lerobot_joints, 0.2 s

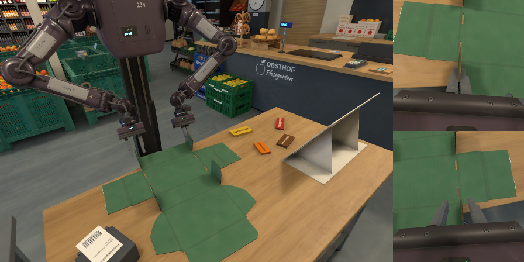R joints 36 52 -105 114 16 -62 -93, 353 -153 881, 53 -2 -85, -4 -100 -1, 40. L joints 49 37 -128 105 24 -62 -82, 331 108 838, 56 -4 -83, -3 -100 3, 2. Torso joints 906. Base. Camera 1125 -273 1427, -75 40 -53, 50 86 -5
{"right_j1.pos": 36.3, "right_j2.pos": 52.2, "right_j3.pos": -104.5, "right_j4.pos": 114.0, "right_j5.pos": 15.5, "right_j6.pos": -62.3, "right_j7.pos": -92.5, "right_grip.pos": 36, "left_j1.pos": 48.6, "left_j2.pos": 37.0, "left_j3.pos": -128.1, "left_j4.pos": 104.8, "left_j5.pos": 23.7, "left_j6.pos": -62.3, "left_j7.pos": -82.1, "left_grip.pos": 2, "t1.pos": 906.0, "forward.pos": 0.0, "left.pos": 0.0, "turn_left.pos": 0.0}

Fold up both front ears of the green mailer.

{"right_j1.pos": 37.9, "right_j2.pos": 50.5, "right_j3.pos": -109.5, "right_j4.pos": 112.1, "right_j5.pos": 23.5, "right_j6.pos": -61.4, "right_j7.pos": -95.4, "right_grip.pos": 22, "left_j1.pos": 41.2, "left_j2.pos": 43.4, "left_j3.pos": -107.0, "left_j4.pos": 106.8, "left_j5.pos": -5.1, "left_j6.pos": -58.9, "left_j7.pos": -73.7, "left_grip.pos": 0, "t1.pos": 905.9, "forward.pos": 0.0, "left.pos": 0.1, "turn_left.pos": 0.0}
